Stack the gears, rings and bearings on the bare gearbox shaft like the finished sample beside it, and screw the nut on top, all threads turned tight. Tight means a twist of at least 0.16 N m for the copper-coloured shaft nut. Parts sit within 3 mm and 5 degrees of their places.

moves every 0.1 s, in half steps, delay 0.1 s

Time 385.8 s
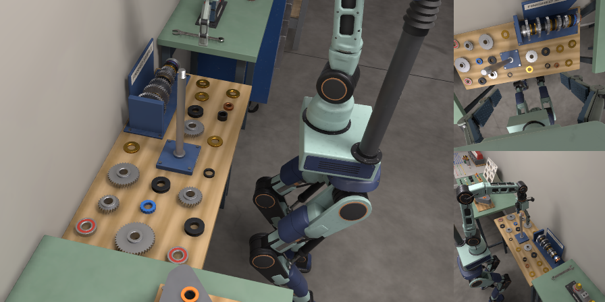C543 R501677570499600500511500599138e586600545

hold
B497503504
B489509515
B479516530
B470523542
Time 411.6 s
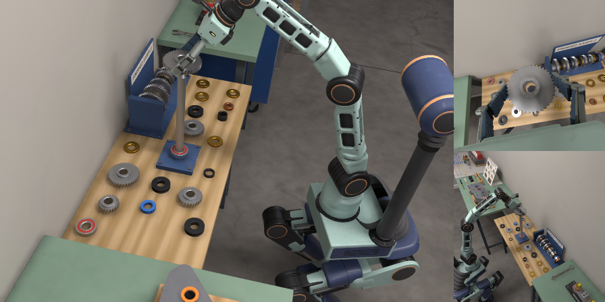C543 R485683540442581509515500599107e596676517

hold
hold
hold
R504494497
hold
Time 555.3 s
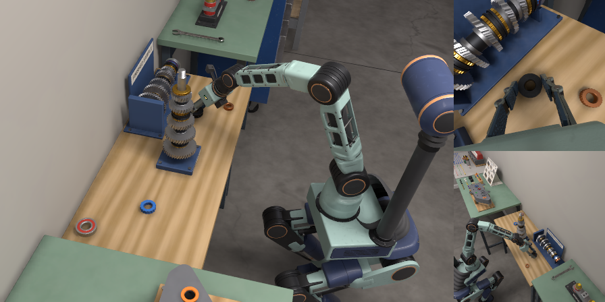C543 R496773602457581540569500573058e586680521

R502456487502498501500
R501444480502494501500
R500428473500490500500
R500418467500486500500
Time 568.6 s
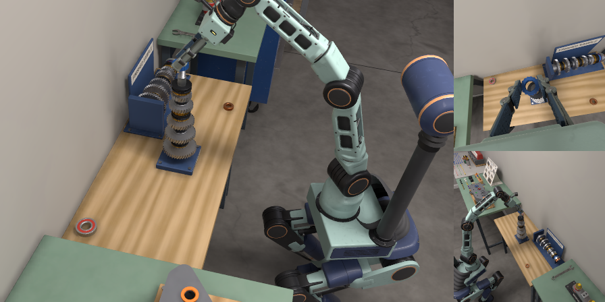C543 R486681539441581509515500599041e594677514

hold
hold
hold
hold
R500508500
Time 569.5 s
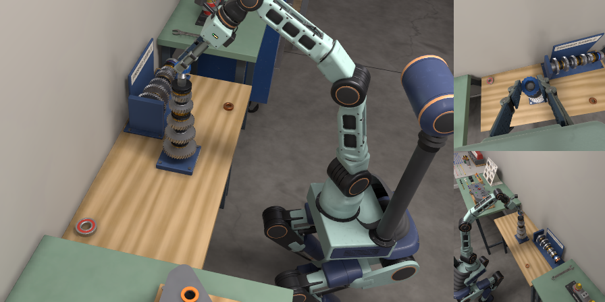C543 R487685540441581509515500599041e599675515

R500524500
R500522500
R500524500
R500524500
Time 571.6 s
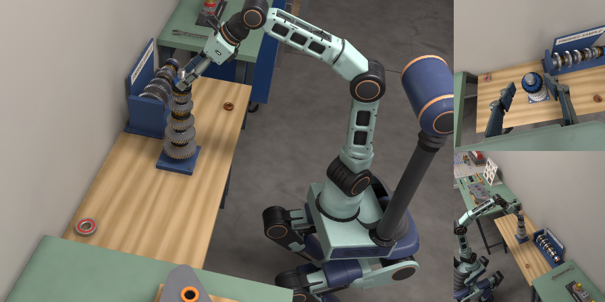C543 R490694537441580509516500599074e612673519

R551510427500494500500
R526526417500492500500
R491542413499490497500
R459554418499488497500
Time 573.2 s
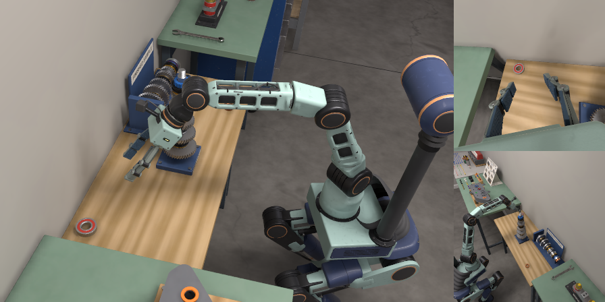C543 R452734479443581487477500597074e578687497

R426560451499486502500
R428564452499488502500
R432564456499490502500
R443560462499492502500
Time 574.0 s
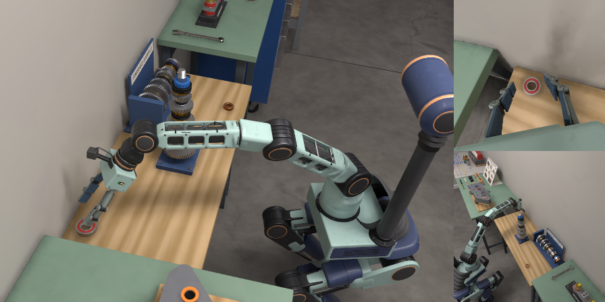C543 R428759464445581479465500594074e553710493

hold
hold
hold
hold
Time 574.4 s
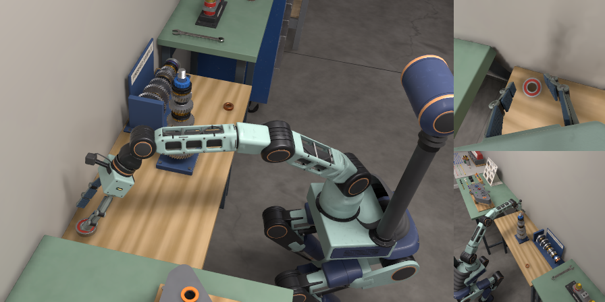C543 R428762463445581478464501593074e553710492

R497518501
R497538501
R498546499
R500534500
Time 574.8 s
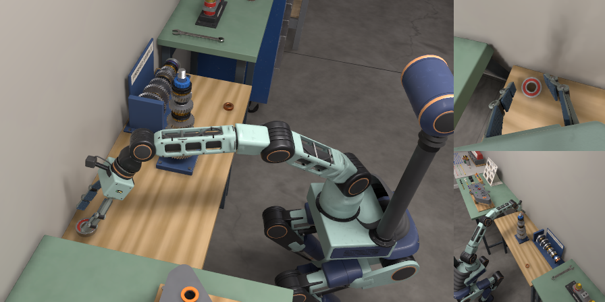C543 R427767463445581479464501593074e553711492

R500526500
R500518500
hold
hold
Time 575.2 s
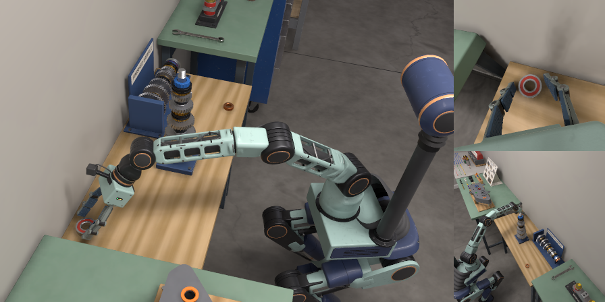C543 R427773463445580479464501593074e553711492

hold
R500500500500500500474
hold
hold
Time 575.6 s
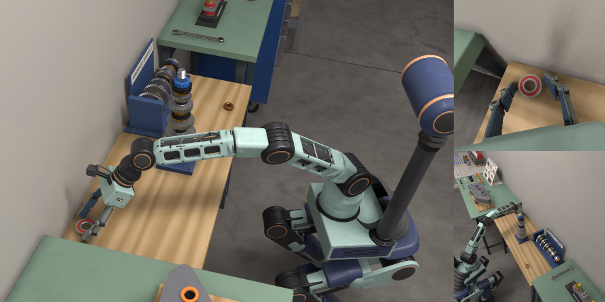C543 R427773463445580478464501593071e553711492

hold
hold
hold
R503494504
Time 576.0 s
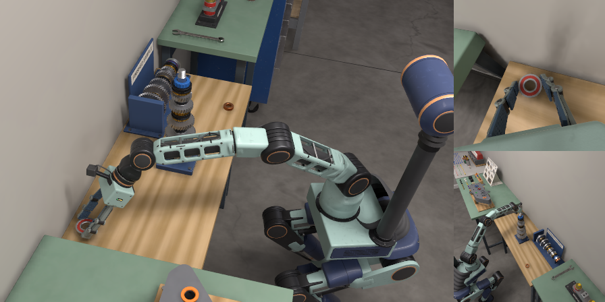C543 R427773463445580478464501593057e553711492

R505482507
R510464511
R516452521500502500500
R526438533500506500500e531462504
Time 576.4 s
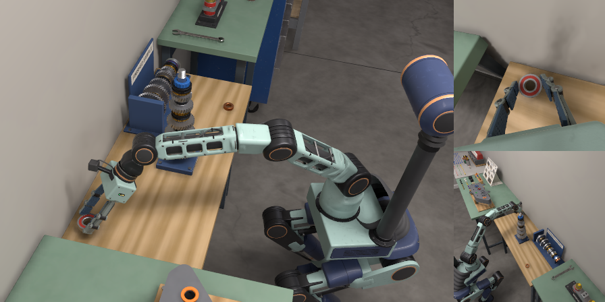C543 R429768465445581479465501593057e554709493

R534426541500508500500e540454504
R539418543500508500500
R543414549501510498500
R544414552501512498500
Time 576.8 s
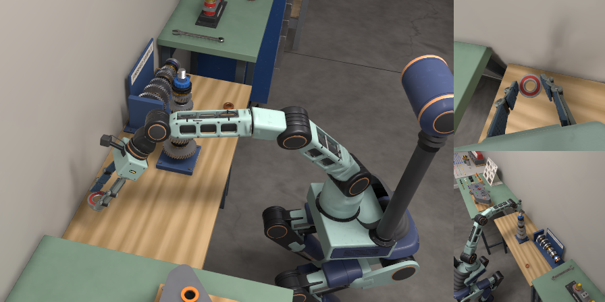C543 R437752474443580482470501595057e563699494

R544418552500514500500
R545414555500514500500
R546416553501514498500
R543418554501516498500
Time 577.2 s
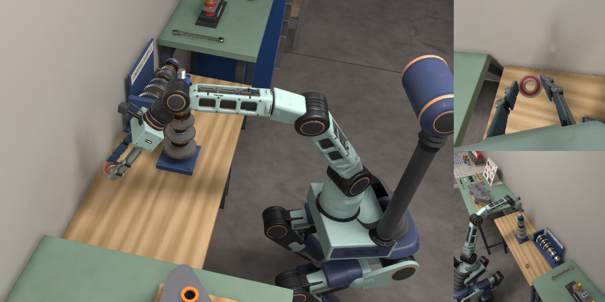C543 R446733486442581488480501598057e573690498

R544416552500516500500
R544418552500514500500
R545418555502516501500
R546418557500516500500
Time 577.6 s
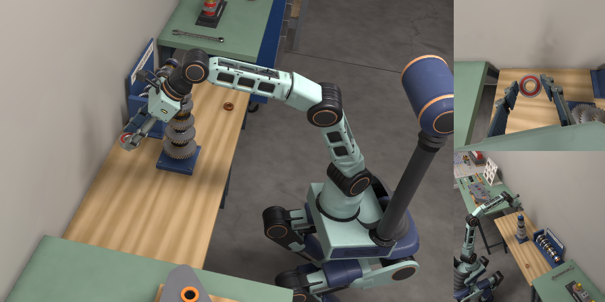C543 R456715497441581494491500600057e581684502

R547418558500514500500
R545424559501514498500
R547422560500514500500
R547428563500514500500
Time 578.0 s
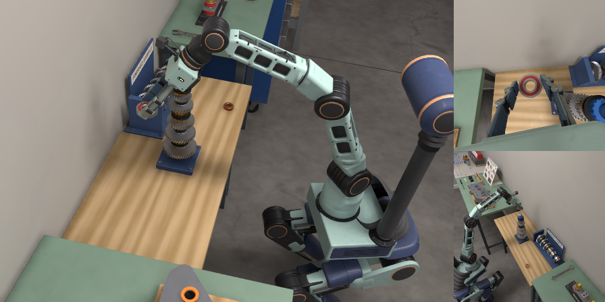C543 R467697510441581501503500600057e586681506

R548430565500512500500
R548440570500512500500
R548456576500510500500
R543472572502508501500
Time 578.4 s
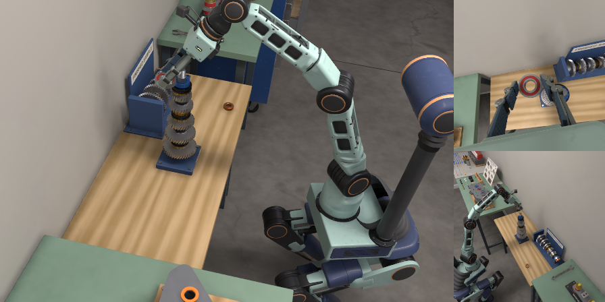C543 R478683525441581506512501599057e589679511

R538486565503506499500
R528496549
R519504538
R512504521
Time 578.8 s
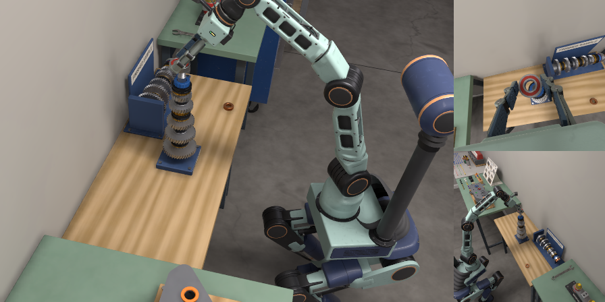C543 R485681538442581509515500599057e595677515

hold
hold
hold
hold
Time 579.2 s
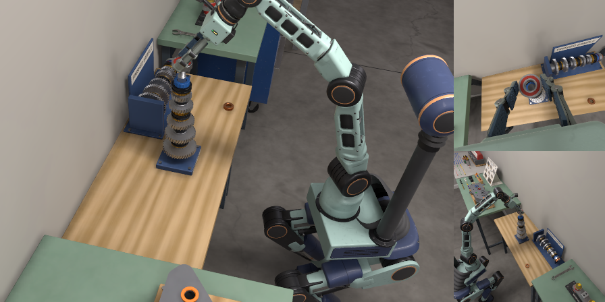C543 R486681540442581509515499599057e597676516

R502508501
R503518499
R503522499
R500522500
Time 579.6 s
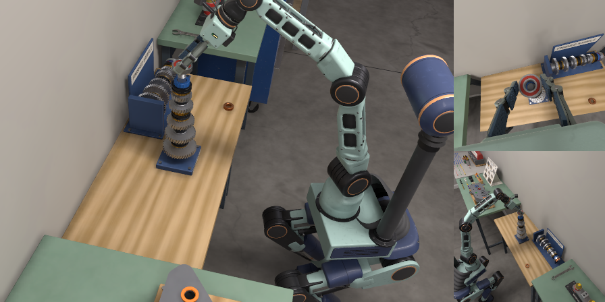C543 R486685540442581510515499599057e600675516

R500522500
R501522498
R503522499
R500524500
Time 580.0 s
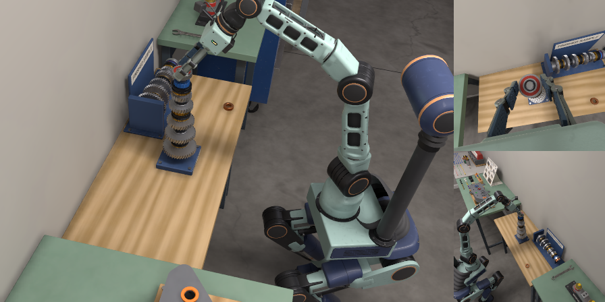C543 R486689540442581510515499599057e603675516

R500518500
R502514501
hold
hold
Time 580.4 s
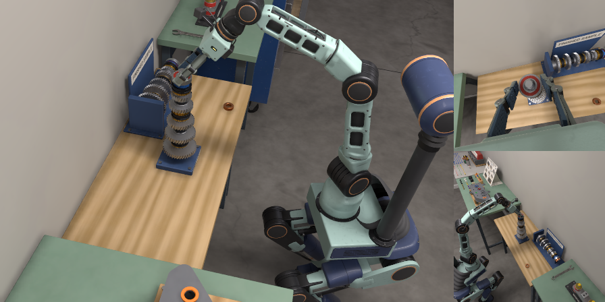C543 R486693540441580509515499599057e605674517

hold
R500504500500500500515
hold
hold
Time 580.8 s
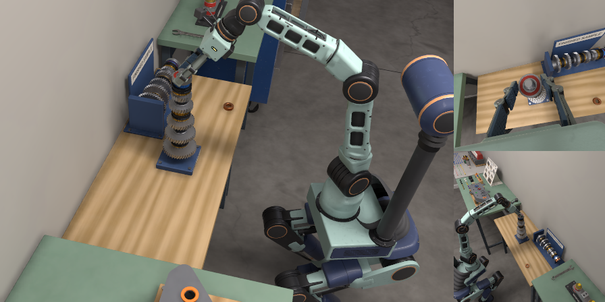C543 R487693540441580509515500599063e606674517

hold
R506494501
R517484502
R536482504499496497500
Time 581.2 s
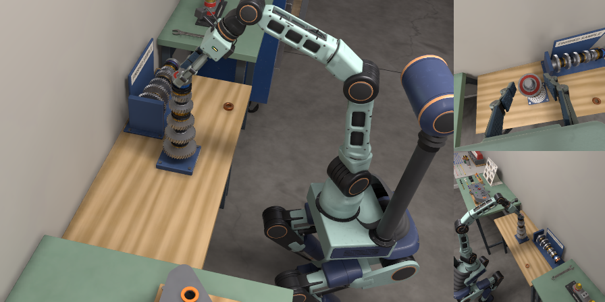C543 R487692540441580509515500599072e606674517

R555492506498490495500
R566512520499484493500
R568534535499478488500
R559548548500472487481
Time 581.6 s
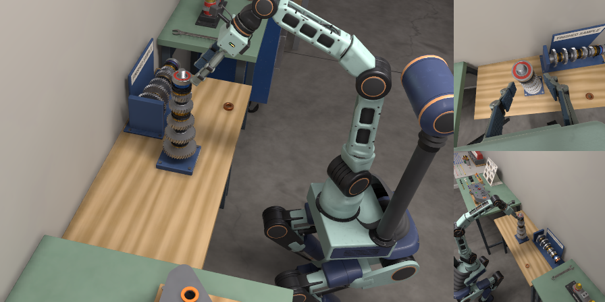C543 R500693543444583504506499600072e615673521

R548558561501468485500
R536560564502468483500
R530560563502468481500
R524554560503468484500
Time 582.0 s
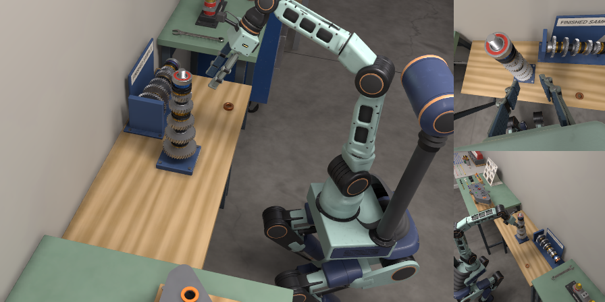C543 R510705556455589492482499598053e616673523

R521552559505468485500e429510490
R519554558508468484500e423514494
R517552557508468484500
R518552560507468486500
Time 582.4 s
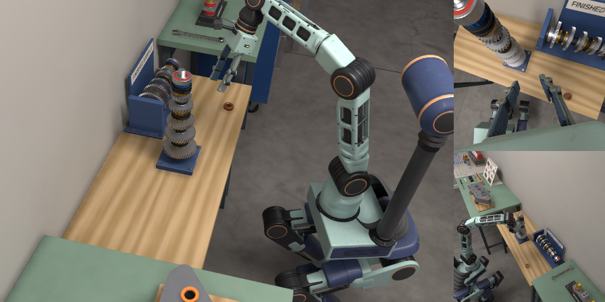C543 R514717569468594486459499591053e601675522

R516552559509468486500
R516552559511468487500
R515554561511466487500
R517556561512468488500
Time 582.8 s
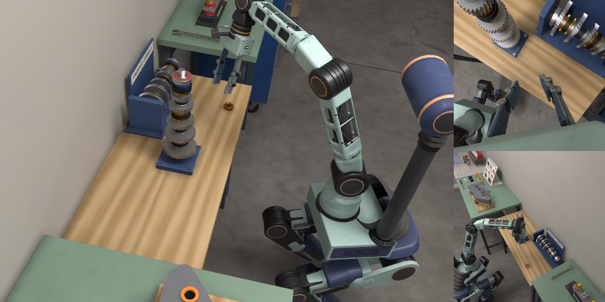C543 R518729583482597486437500578053e588679526

R516558563512468488500
R517560566514468489500
R517566570514468489500
R517566570512470493500
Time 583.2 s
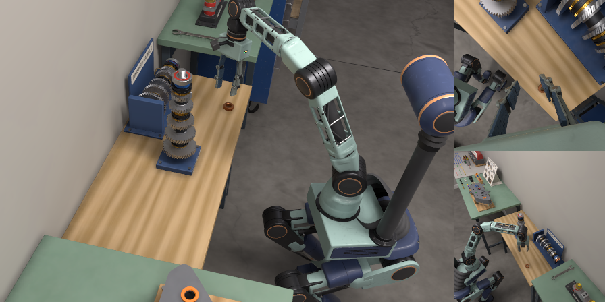C543 R522743597493599492420500560053e579684532

R516568568512474494500e473520518
R514562558512480494500
R511554545509484495500
R507542532505490498500
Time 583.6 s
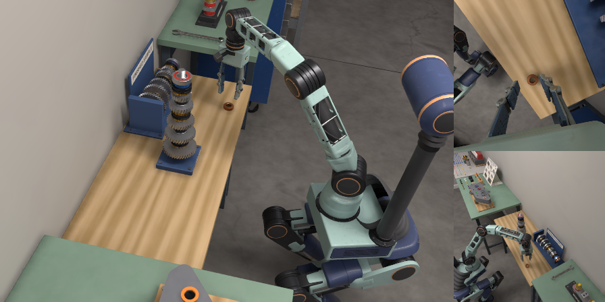C543 R525757611499600498410500544053e573689537

R504534520
R502520510
R501508503
hold
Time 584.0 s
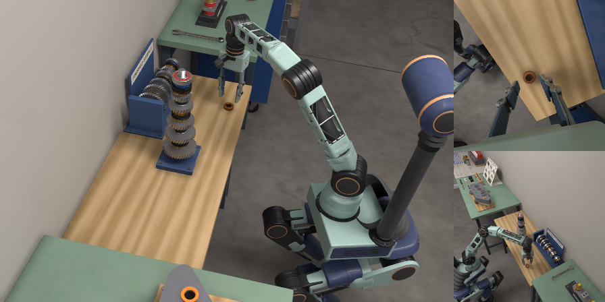C543 R526763615500600500409500542053e572690539

hold
hold
R500518500
R502536501
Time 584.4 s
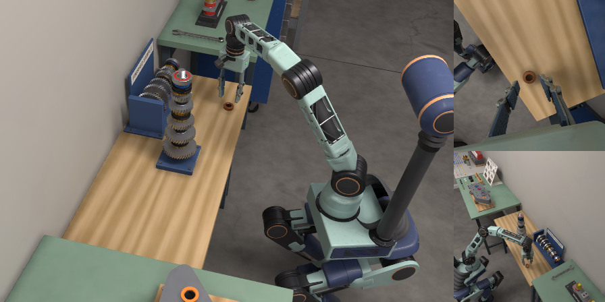C543 R526765615500600500409500542053e572690539

R500542500
R500536500502500501500
R500528500
R500518500
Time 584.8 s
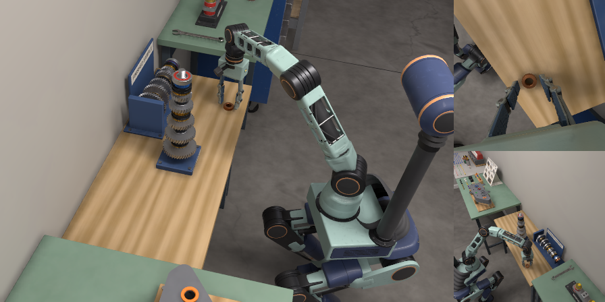C543 R526772615499600500409499542053e571691539

R500508500
hold
hold
R500500500500500500474
hold
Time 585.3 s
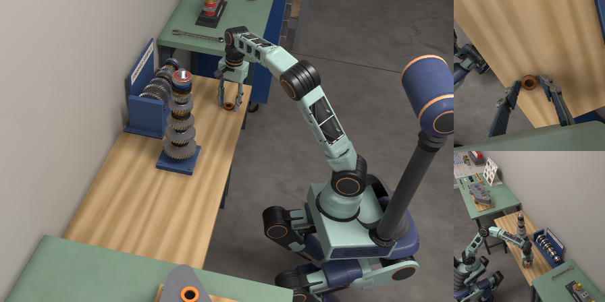C543 R526774615499600500409499542053e571691539

hold
hold
hold
hold
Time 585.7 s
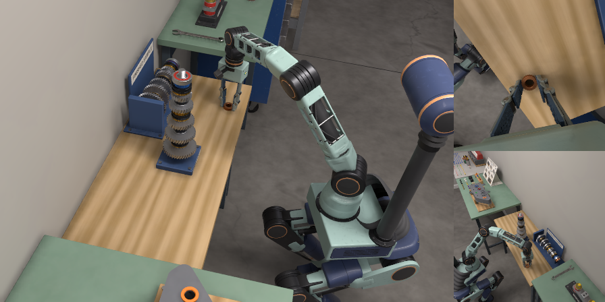C543 R526774615499600500409499542036e571691539

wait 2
R500496500
R500490500e495494497
R500480500e495482497
R500470500e498470499
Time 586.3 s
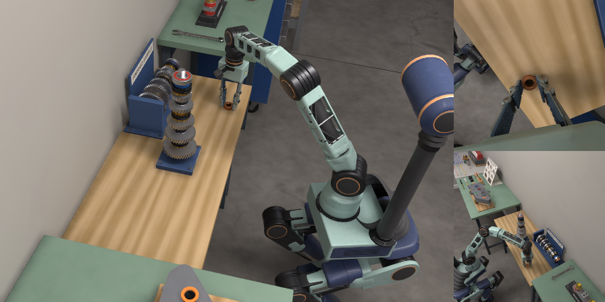C543 R526773615499600500409499542036e570691539

R500460500e500462500
R500452500e502458501
R500448500e502456501
R500454500e500458500
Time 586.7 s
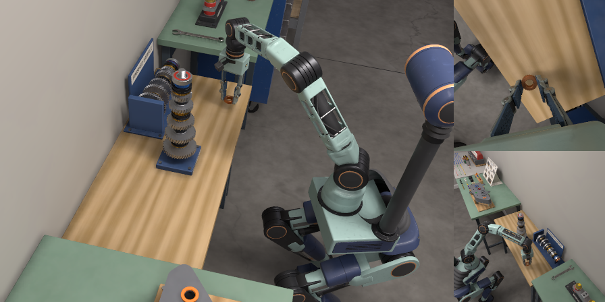C543 R526763615499600500409499542036e570680538

R500456500e500458500
R500460500e500458500
R500462500e500460500
R500460500e500460500
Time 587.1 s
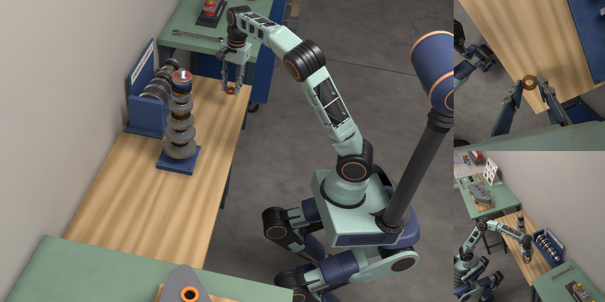C543 R526754615499600500409499542036e570673538

R500460500e500460500
R500458500e500460500
R500462500e500460500
R500458500e500458500
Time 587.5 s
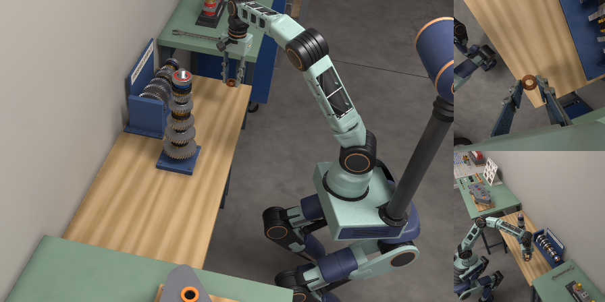C543 R526745615499600500409499542036e570665538

R500458500e500458500
R500458500e500460500
R500460500e500460500
R500460500e500460500
